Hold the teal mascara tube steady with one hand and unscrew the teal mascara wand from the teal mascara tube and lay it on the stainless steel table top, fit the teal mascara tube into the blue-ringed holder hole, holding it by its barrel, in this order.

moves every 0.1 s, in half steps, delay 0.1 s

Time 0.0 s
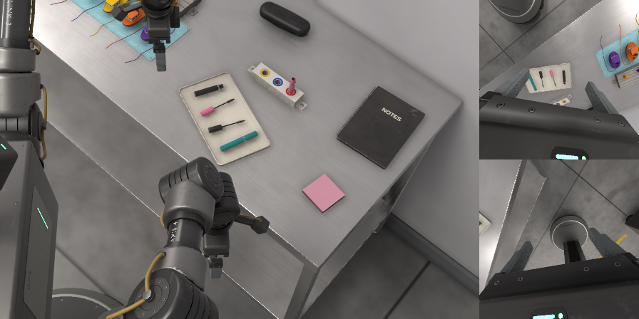C560 R501814376500600500507500400110e487729317 L469805494500600500493500600110e407721498

hold
R500504500 L500504500
R500516500e500516500 L500516500e500516500
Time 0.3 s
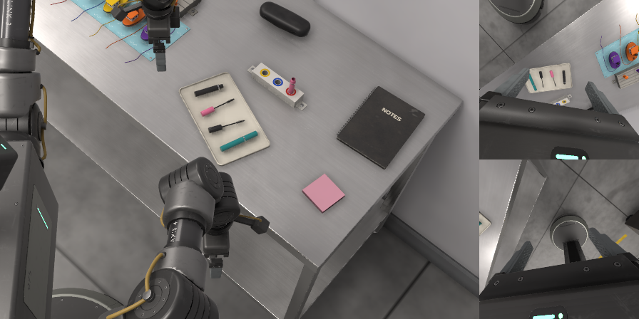C560 R501814376500600500507500400110e487729317 L469805494500600500493500600110e407722498

R500532500e500534500 L500532500e500534500
R500548500e502548499 L500548500e500546500
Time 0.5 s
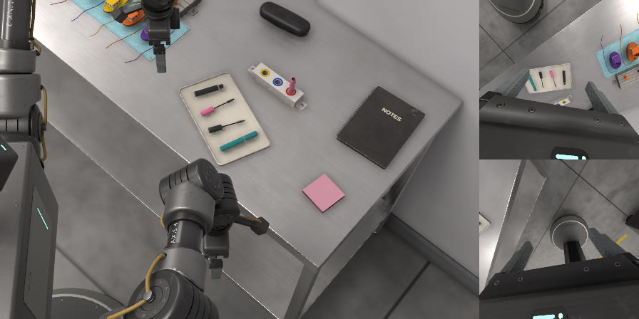C560 R501816376500600500507500400110e487730317 L468808494500600500493500600110e407723498

R500552500e502550499 L500552500e501548504
R499554498e502548499 L500552500e501550504
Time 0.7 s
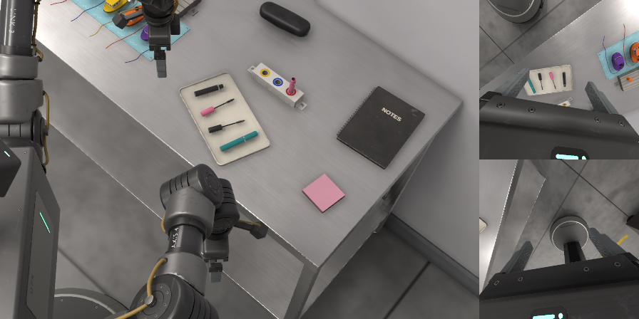C560 R501822376500600500507500400110e487735317 L469813495500600500493500600110e407727498

R499548498e502546499 L499548498e501548502
R500540500e500542500 L499542498e500542500
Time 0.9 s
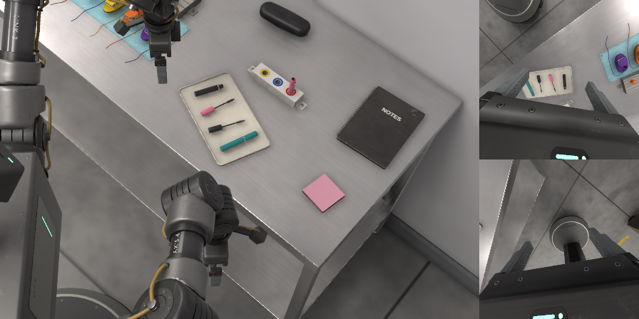C560 R501827376500600500507500400110e487740317 L469818495500600500493500600110e408733499

R500540500e500542500 L499540498e500540500
R500542500e500542500 L500540500e500542500
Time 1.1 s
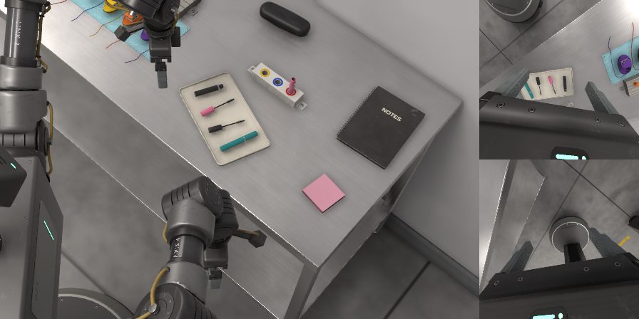C560 R501830376500600500507500400110e487745317 L469822494500600500493500600110e408737499

R500542500e500542500 L500540500e499542498
R500532500e496536499 L500532500e498538494
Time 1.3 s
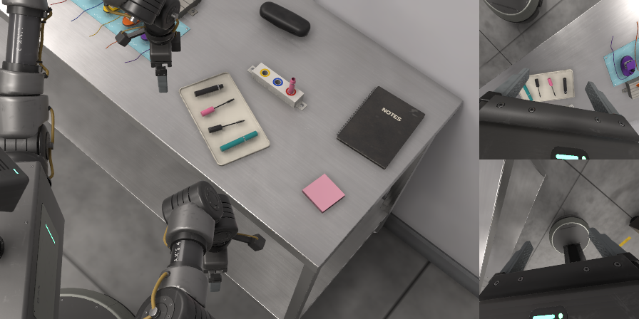C560 R501836376500600500507500400110e487749317 L469827495500600500493500600110e408741499

R499516498e495522498 L500518500e498524494
R499504498
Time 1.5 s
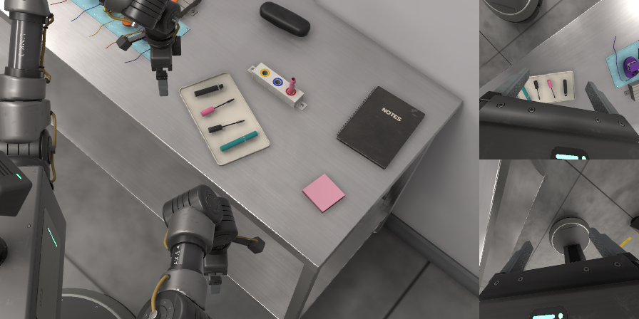C560 R501839376500600500507500400110e487753317 L469830495500600500493500600110e407745498

L499498498
hold
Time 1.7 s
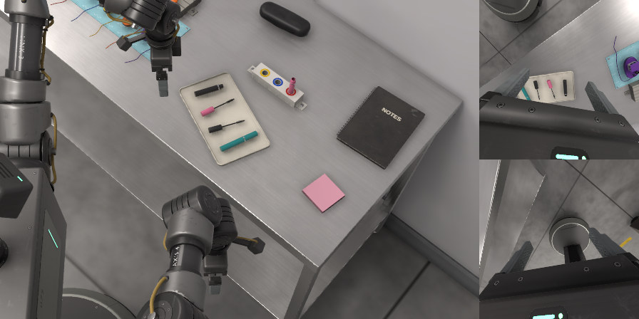C560 R501839376500600500507500400110e487754317 L469830495500600500493500600110e407747498

hold
hold
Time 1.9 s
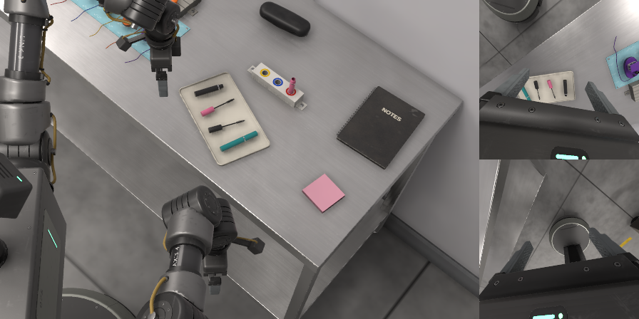C560 R501839376500600500507500400110e487754317 L469830494500600500493500600110e407746498

R501500502503510501500e496494499 L504502499500506500500
R504498505505526502460 L509504495498514501460
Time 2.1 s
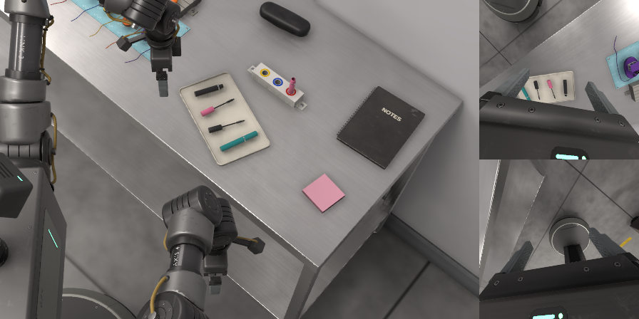C560 R501839376500600500506500400110e487754317 L469830494500600500493500600110e407746498

R512496509508548504460e505502490 L518508490497528499460
R516496516512570504460 L526512484495542498460
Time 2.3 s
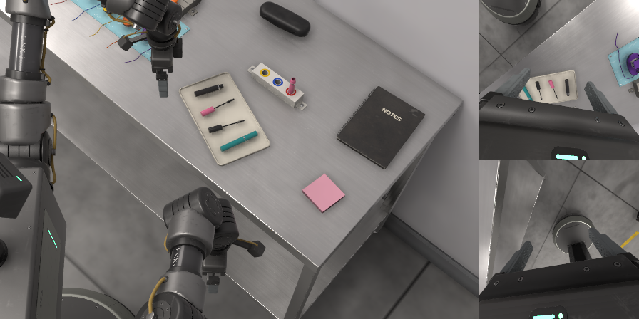C560 R501839377499600502495502400106e486753316 L470831494500600499500501600100e408746498

R519494519515590507460 L534516482495554498460
R522494522517602513460 L538518480493560498460
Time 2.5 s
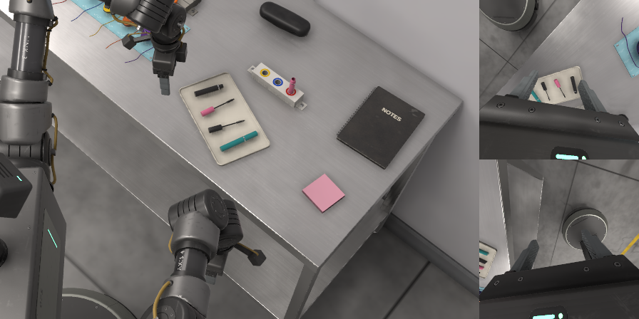C560 R503838379498600507468506405077e488755315 L473832492500600497516503599072e411746498

R525492523519608517460 L541518477493562498470
R523492524517606519500 L541518477493562498500
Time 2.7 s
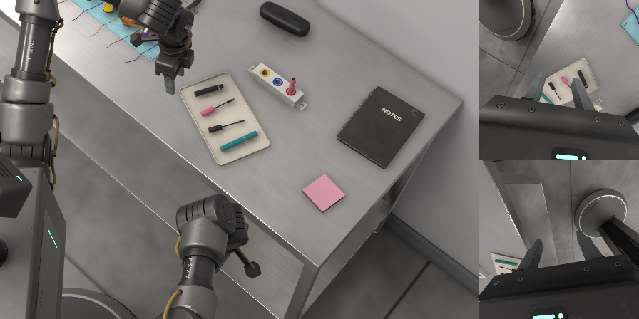C560 R506837381497599514435509425059e491758312 L477834490500600495538505592043e415746497

R522492522517606524500 L541518479495564498500
R522492522516606528500 L540518480494564496500
